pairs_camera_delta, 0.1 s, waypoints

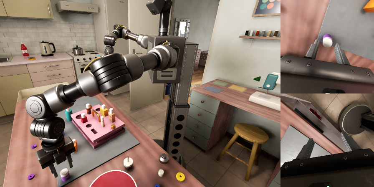R -264 -174 1224, -2 90 43, 100 -1 5, 80. L -308 300 535, -1 91 42, 70 -29 65, 45. Base. Camera 1413, 2 -90 -43

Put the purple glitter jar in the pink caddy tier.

R: position x=+0 y=+0 z=+0 rotation rx=+0.0 ry=-0.6 rz=-0.3 | L: position x=-1 y=+14 z=+7 rotation rx=+0.1 ry=+0.8 rz=+0.4 | base forward=+0 left=+0 turn_left=+0.0
